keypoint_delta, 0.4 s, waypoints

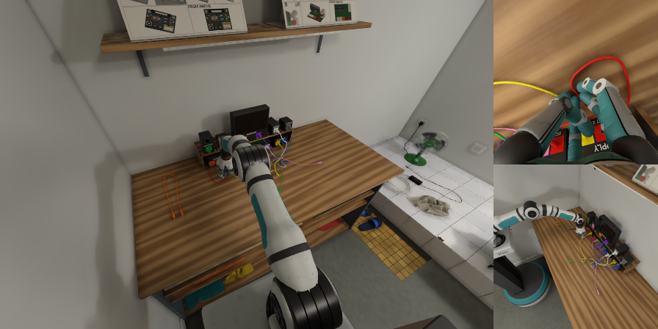R -121 818 797, -8 99 11, -58 -13 80, 21, tips 0 28 100, 16 -5 147, 10 11 147, -8 9 146, -16 -6 147. Base. Camera 835, 0 68 73, 100 0 0

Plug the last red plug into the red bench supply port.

R500500500506501493495499507t500500500i500500500m503507500r497506500l500500500 B500499500
